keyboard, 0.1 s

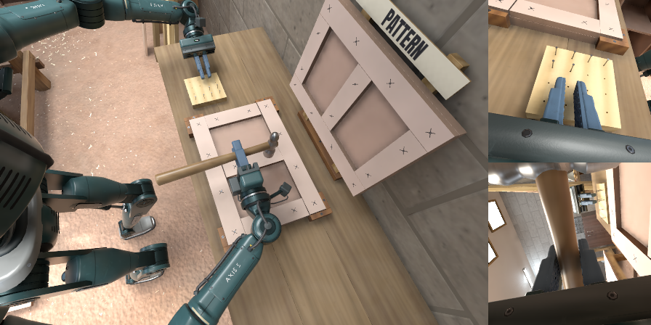R 7 515 285, -31 0 95, 1 100 0, 23. L -104 600 621, 29 48 -83, -94 0 -33, 13. Base. Camera 646, 4 90 43, 100 -5 0

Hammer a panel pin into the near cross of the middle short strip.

R> x23 L> d2 f2 s8
